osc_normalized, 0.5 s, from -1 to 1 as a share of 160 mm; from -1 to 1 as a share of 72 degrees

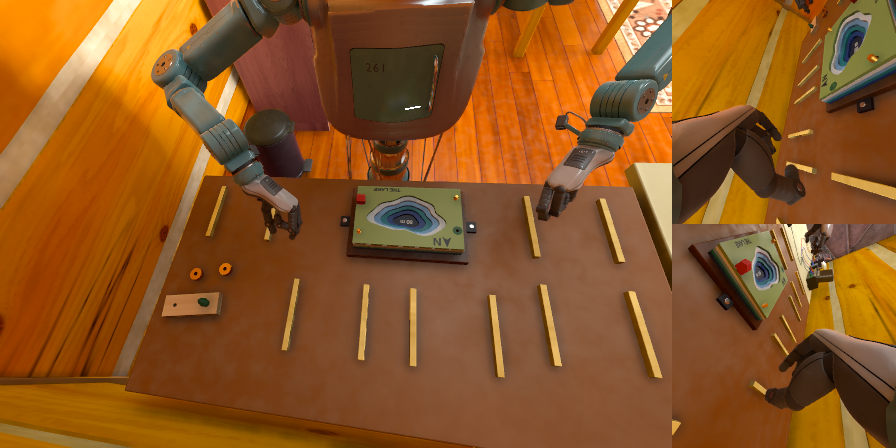R 478 -235 131, 46 -11 -88, 24 97 0, 19, tips 15 23 125, 15 71 126, 6 43 74. L 416 328 139, 45 10 -89, -65 72 -24, 28, tips 16 -17 107, 16 -76 107, 6 -43 74. Base. Camera 745 -11 722, -44 -16 -89, -11 99 -12

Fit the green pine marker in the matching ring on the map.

[0.440, -0.586, -0.016, 0.000, -0.008, -0.108, 0.60, 0.000, 0.000, 0.000, 0.000, 0.000, 0.000, 0.000, 0.000, 0.000, 0.000, 0.000, 0.000, 0.000, 0.000, 0.000, 0.42, 0.000, 0.000, 0.000, 0.000, 0.000, 0.000, 0.000, 0.000, 0.000, 0.000, 0.000, 0.000]
